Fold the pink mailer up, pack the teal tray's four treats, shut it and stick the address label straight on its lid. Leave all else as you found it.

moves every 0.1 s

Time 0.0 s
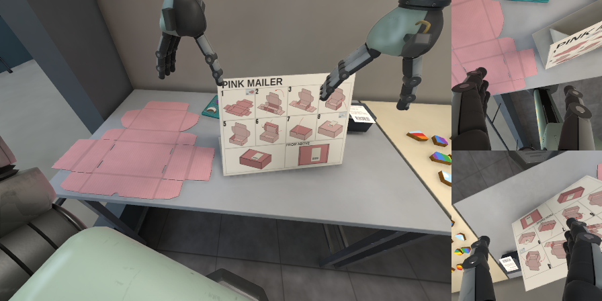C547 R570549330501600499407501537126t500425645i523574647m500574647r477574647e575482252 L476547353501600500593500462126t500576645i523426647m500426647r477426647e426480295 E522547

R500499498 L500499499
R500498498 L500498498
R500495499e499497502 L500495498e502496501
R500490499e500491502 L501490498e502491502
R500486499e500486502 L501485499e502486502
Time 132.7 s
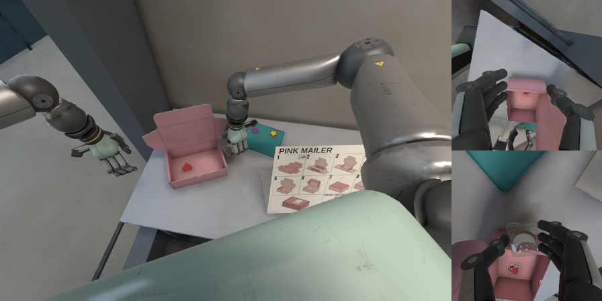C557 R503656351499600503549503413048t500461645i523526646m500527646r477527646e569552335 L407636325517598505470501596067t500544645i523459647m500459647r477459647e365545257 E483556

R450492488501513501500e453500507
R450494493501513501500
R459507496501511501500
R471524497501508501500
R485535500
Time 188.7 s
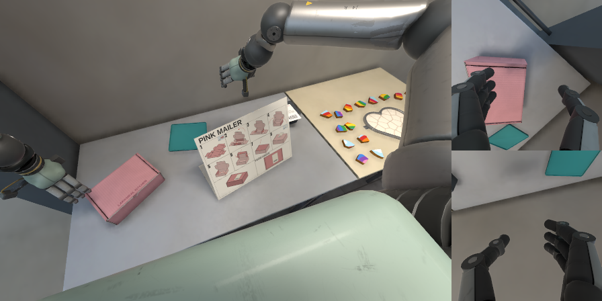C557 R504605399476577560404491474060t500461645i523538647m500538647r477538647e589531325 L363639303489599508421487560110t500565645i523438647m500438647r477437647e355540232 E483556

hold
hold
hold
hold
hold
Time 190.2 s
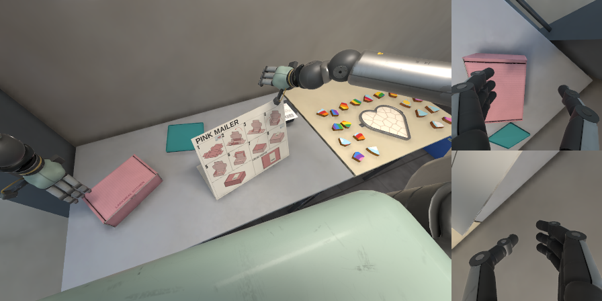C557 R543610403467558574413451500028t500477644i523524646m500523646r477523646e623548300 L363639303489599508421487560110t500565645i523438647m500438647r477437647e355540231 E483556

R547506503503510515500t500509498i500496499m500496499r500496499
R546507502503510515500t500501500i500498500m500498500r500498500
R545509501504510516500t500503499m500498500r500498500
R541511499504509516500t500509497i500495499m500494499r500494499
R539514498504508516500t500497501i500501500m500501500r500501500
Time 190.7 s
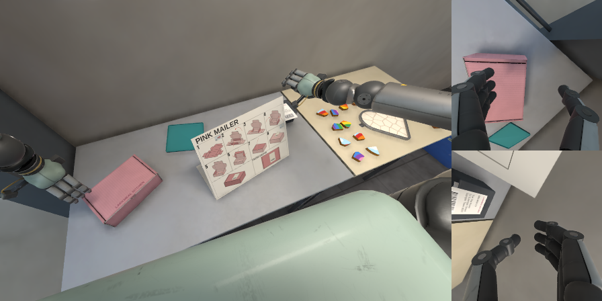C557 R568615405467545583432428512021t500481643i523521646m500520646r477520646e631553286 L363639303489599508421487560110t500565645i523438647m500438647r477437647e355540231 E483556

R533516495504507517500t500496502i500500501m500501501r500501501
R528520492504507517500
R524523489505506517500
R519526487505504517500
R513530484506503518500
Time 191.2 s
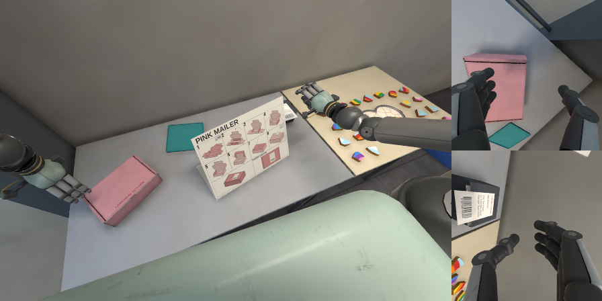C557 R583627401466528590459409513025t500478645i523521647m500521647r477521647e632556284 L363639303489599508421487560110t500565645i523438647m500438647r477437647e355540231 E483556

R507532482506502518500
R503535479506501518500
R502535480507501517500e479542522
R501537482507501516500e475552517
R500539485505501515500e473557510
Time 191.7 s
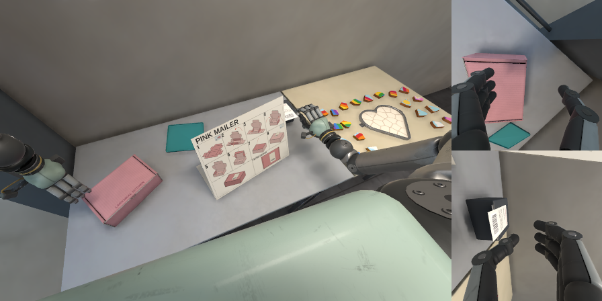C557 R585646391462506592491400503026t500478645i523521647m500521647r477521647e622574295 L363639303489599508421487560110t500565645i523438647m500438647r477437647e355540231 E483556

R497535495504501510500e473551505
R496531503
R497517505
R499505502
hold
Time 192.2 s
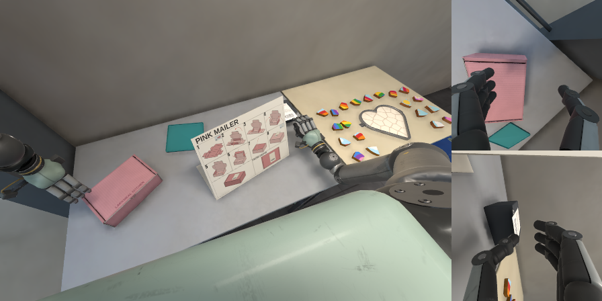C557 R584659391462500593500400500026t500478645i523521647m500521647r477521647e612591296 L363639303489599508421487560110t500565645i523438647m500438647r477437647e355540231 E483556

hold
hold
hold
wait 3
R499499499
hold
